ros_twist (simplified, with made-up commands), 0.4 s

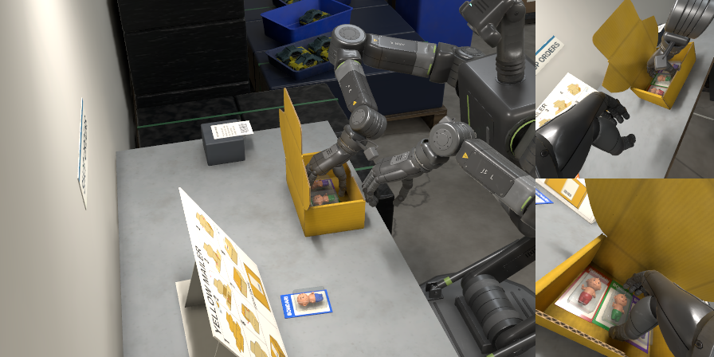R 506 -27 37, 5 0 -100, 100 0 5, 77, tips 15 1 124, 21 93 125, 4 93 125, -13 94 122, -28 95 107. L 421 205 178, 8 -4 -100, -86 50 -9, 30, tips 15 -25 124, 21 -69 125, 4 -70 125, -12 -70 122, -27 -72 109. Base. Camera 842 1338 1085, -11 -81 -58, -98 17 -5

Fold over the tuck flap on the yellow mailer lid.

right_twist: {linear: {x: -0.003, y: -0.001, z: 0.109}, angular: {x: 0.00, y: 0.00, z: 0.00}}
right_gripper: {position: 0.078}
right_thumb: {thumb_x: 0.000, thumb_y: 0.000, thumb_z: 0.000}
right_index: {index_x: 0.000, index_y: 0.000, index_z: 0.000}
right_middle: {middle_x: 0.000, middle_y: 0.000, middle_z: 0.000}
right_ring: {ring_x: 0.000, ring_y: 0.000, ring_z: 0.000}
right_little: {little_x: 0.000, little_y: 0.000, little_z: 0.000}
left_twist: {linear: {x: -0.004, y: 0.000, z: 0.109}, angular: {x: 0.00, y: 0.00, z: 0.00}}
left_gripper: {position: 0.030}
left_thumb: {thumb_x: 0.000, thumb_y: 0.000, thumb_z: 0.000}
left_index: {index_x: 0.000, index_y: 0.000, index_z: 0.000}
left_middle: {middle_x: 0.000, middle_y: 0.000, middle_z: 0.000}
left_ring: {ring_x: 0.000, ring_y: 0.000, ring_z: 0.000}
left_little: {little_x: 0.000, little_y: 0.000, little_z: 0.000}
cmd_vel: {linear: {x: 0.000, y: 0.000}, angular: {z: 0.000}}
